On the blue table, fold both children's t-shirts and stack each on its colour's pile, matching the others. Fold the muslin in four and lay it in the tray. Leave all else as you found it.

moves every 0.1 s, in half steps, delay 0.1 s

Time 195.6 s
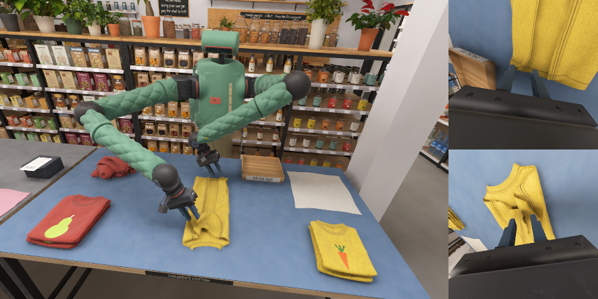C529 R479662399540591497410540518030e358584475 L501664477544590497412544518034e582543472

R499466504504508516500 L499468501504506516500
R500474503503504511500e520482486 L499476501503504511500e524494507
Re514492489 L500486503e509498503
Le501508499
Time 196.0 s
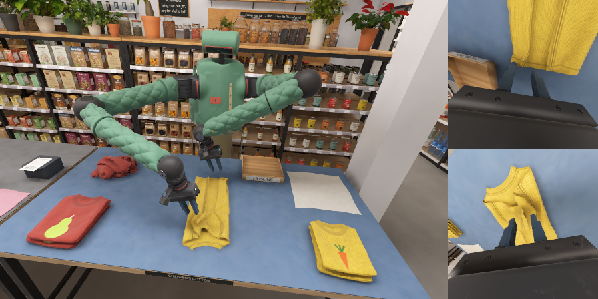C529 R479656399531595498407530523030e360579473 L500658477534594498409534523034e588541474

R500498503 L500498503
hold
R503496503500502500500
R501494501 L507496499499502501500
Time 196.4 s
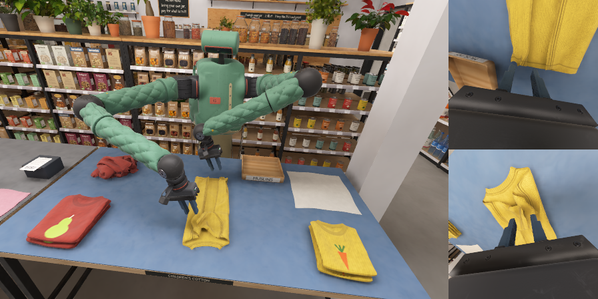C529 R478656399531595498408530523030e360579473 L500658477534594498409534523034e589541474

R500494500501504501500 L510494493500506503500
R499494499506508503500 L517490486501510504500
R496492496509512503500 L524486476501512507500
R494490494511516506500 L534482466503516511500
